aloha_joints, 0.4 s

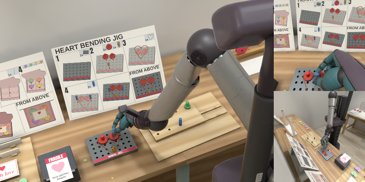R joints -44 45 6 110 27 -30 35, 445 434 100, 6 64 -77, 100 -9 0, 2, tips 15 34 125, 16 59 125, 6 44 72, -10 40 65, -22 40 58. Torso joints 663. Camera -531 434 1197, 72 -7 -69, -17 -98 -8
[-0.773, 0.781, 0.104, 1.923, 0.470, -0.519, 0.616, 0.02, 0.015, 0.034, 0.125, 0.016, 0.059, 0.125, 0.006, 0.044, 0.072, -0.010, 0.040, 0.065, -0.022, 0.040, 0.058, 0.663]

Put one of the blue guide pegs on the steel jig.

[-0.819, 0.905, 0.121, 1.742, 0.456, -0.463, 0.569, 0.00, 0.015, 0.035, 0.124, 0.016, 0.057, 0.125, 0.006, 0.043, 0.073, -0.010, 0.040, 0.065, -0.021, 0.040, 0.058, 0.663]
